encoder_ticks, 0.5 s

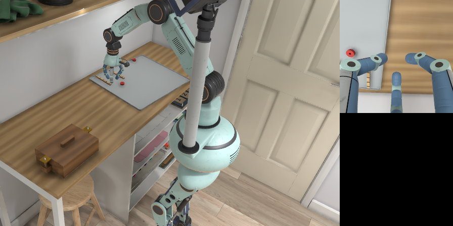R joints 2 38 92 1 47 -67, 543 -20 138, -2 0 -100, 43 90 0, 35, tips 0 -26 146, 22 13 147, -22 13 147. Torso joints 321. Base. Camera -456 1164 1115, 37 -71 -60, -83 -54 13
2073,2481,3096,2054,2581,1282,35,0,-26,146,22,13,147,-22,13,147,321,0,0,2048

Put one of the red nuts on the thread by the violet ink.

2197,2570,2957,2058,2620,970,35,0,-26,146,22,13,147,-22,13,147,321,0,0,2048
